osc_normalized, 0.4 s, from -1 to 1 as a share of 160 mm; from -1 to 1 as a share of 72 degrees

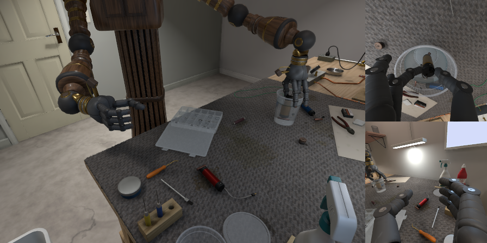R 715 89 249, 39 92 0, 92 -39 0, 56, tips 0 -38 145, 23 35 146, 0 36 146, -23 36 146. L 425 719 132, 0 0 -100, -100 -10 0, 22, tips 0 26 145, 23 -77 145, 0 -14 146, -23 -77 145. Camera 1251 217 543, -85 2 -53, 5 100 -4

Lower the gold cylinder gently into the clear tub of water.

[0.000, 0.000, 0.000, 0.000, 0.000, 0.000, 0.11, 0.000, 0.000, 0.000, 0.000, 0.000, 0.000, 0.000, 0.000, 0.000, 0.000, 0.000, 0.000, 0.001, 0.002, -0.059, 0.000, 0.000, 0.000, 0.88, 0.000, 0.000, 0.000, 0.000, 0.000, 0.000, 0.000, 0.000, 0.000, 0.000, 0.000, 0.000]
